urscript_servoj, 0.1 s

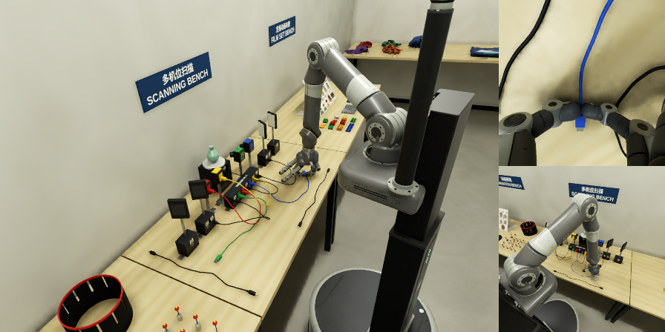R joints 16 53 -4 119 -9 -3 -55, 500 -167 4, 15 -9 -98, 67 74 3, 0, tips 0 -14 158, 30 123 159, 0 9 160, -30 124 157. Torso joints 877. Base. Camera -272 1027 956, 60 -60 -52, -74 -67 -8
servoj([0.2822, 0.9331, -0.0614, 2.0825, -0.1649, -0.0528, -0.9583])
rq_move(255)
set_thumb([0.000, -0.014, 0.158])
set_index([0.030, 0.123, 0.159])
set_middle([0.000, 0.009, 0.160])
set_ring([-0.030, 0.124, 0.157])
set_torso([0.877])
set_base([0.000, 0.000, 0.0000])

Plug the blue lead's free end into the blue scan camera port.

servoj([0.2831, 0.9358, -0.0606, 2.0819, -0.1644, -0.0554, -0.9576])
set_thumb([0.000, -0.013, 0.157])
set_index([0.030, 0.122, 0.159])
set_middle([0.000, 0.004, 0.157])
set_ring([-0.030, 0.121, 0.160])
set_base([0.000, 0.000, 0.0003])
